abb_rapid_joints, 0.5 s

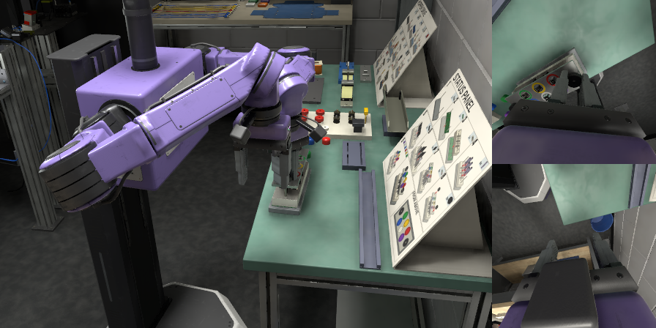R joints 123 64 83 114 -18 -133 7, 419 -260 182, 0 0 -100, 100 6 0, 70. L joints 94 3 100 87 -42 -125 -88, 418 -94 91, 0 0 -100, -60 -80 0, 25. Torso joints 655. Camera 662 -1039 672, -29 82 -49, 95 31 -4
T_ROB_R: MoveAbsJ [123.3,64.1,83.2,113.7,-18.3,-132.8,6.9], vmax, fine, tool0;
T_ROB_R: g_MoveTo 69.7;
T_ROB_L: MoveAbsJ [94.2,2.9,100.0,87.0,-42.4,-124.9,-87.9], vmax, fine, tool0;
T_ROB_L: g_MoveTo 25.0;
Set_torso [655.2];

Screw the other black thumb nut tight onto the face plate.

T_ROB_R: MoveAbsJ [123.3,64.0,83.2,113.6,-18.3,-132.8,6.9], vmax, fine, tool0;
T_ROB_L: MoveAbsJ [92.4,2.4,101.8,86.9,-42.9,-127.8,-96.1], vmax, fine, tool0;
T_ROB_L: g_MoveTo 15.5;
